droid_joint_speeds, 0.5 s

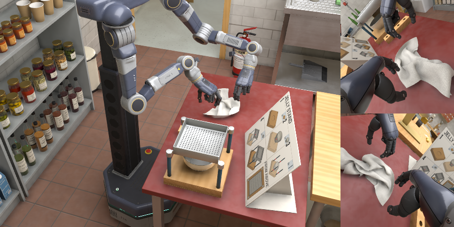R joints 20 18 -81 102 -12 -81 52, 384 40 89, 1 -1 -100, 98 20 1, 62, tips 15 9 125, 23 85 126, 7 85 125, -10 40 66, -21 39 59. L joints 47 41 -61 67 72 -84 -82, 486 197 64, 0 0 -100, -5 100 0, 56, tips 15 -12 124, 23 -82 125, 6 -82 125, -10 -40 66, -22 -39 60. Torso joints 730. Base. Camera 916 -1296 1205, -37 67 -64, 88 48 0

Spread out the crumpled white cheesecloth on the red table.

[-0.01, -0.03, 0.00, -0.12, -0.02, 0.10, 0.03, 0.36, 0.000, 0.000, 0.000, 0.000, 0.000, 0.000, 0.000, 0.000, 0.000, 0.000, 0.000, 0.000, 0.000, 0.000, 0.000, 0.00, 0.00, 0.00, 0.00, 0.00, 0.00, 0.00, 0.41, 0.000, 0.000, 0.000, 0.000, 0.000, 0.000, 0.000, 0.000, 0.000, 0.000, 0.000, 0.000, 0.000, 0.000, 0.000, 0.000, 0.000, 0.000, 0.000]
